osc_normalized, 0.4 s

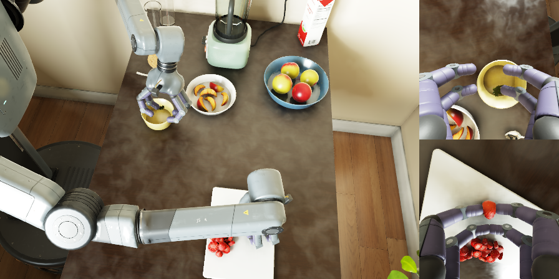R 800 -203 12, 2 -4 -100, 50 -86 5, 17, tips 21 -18 155, 22 19 155, -22 7 156, -22 -7 157. L 478 121 58, -8 -34 -94, -98 22 0, 45, tips 22 32 156, 22 -32 156, -22 -32 156, -22 32 156. Camera 688 -554 1068, -4 51 -86, 99 12 2

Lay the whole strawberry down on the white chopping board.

[0.000, 0.000, 0.000, 0.000, 0.000, 0.000, 0.97, 0.000, 0.000, 0.000, -0.006, -0.004, -0.001, 0.000, 0.000, 0.000, 0.000, 0.000, 0.000, 0.050, -0.005, -0.012, 0.010, 0.001, -0.045, 0.25, 0.000, 0.026, 0.043, 0.000, -0.034, 0.050, 0.000, -0.033, 0.050, 0.000, 0.035, 0.050]
